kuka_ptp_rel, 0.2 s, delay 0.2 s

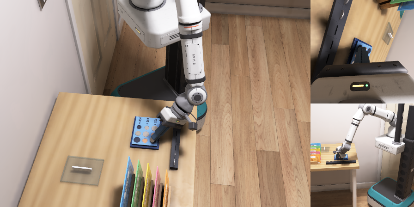R joints -78 62 93 -75 46 -126, 337 545 41, 71 -2 -71, 70 -1 71, 1. Torso joints 541. Base. Camera 699 1153 1123, -32 -54 -78, -86 51 0

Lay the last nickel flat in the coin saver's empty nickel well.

PTP_REL {A1 0.08, A2 0.17, A3 -0.06, A4 -0.22, A5 -0.05, A6 0.18}
GRIP(15.8)
